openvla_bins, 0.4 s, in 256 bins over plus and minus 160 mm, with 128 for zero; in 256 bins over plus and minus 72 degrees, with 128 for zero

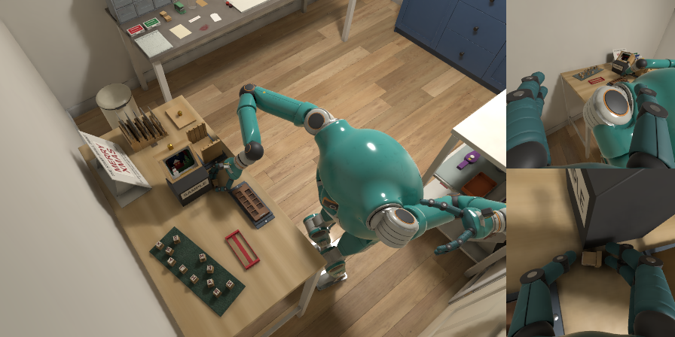R -152 57 1433, -67 52 54, -39 -85 34, 42, tips 0 -30 146, 12 29 146, -12 29 147. L 508 161 992, -99 8 9, -2 -83 56, 126, tips 0 75 145, 12 -74 147, -12 -74 147. Base. Camera 1245, -3 -55 -84

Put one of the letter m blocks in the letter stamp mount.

128 128 128 128 128 128 45 128 134 128 128 122 128 128 122 128 128 128 128 128 128 128 255 128 128 128 128 128 128 128 128 128 128 128 128
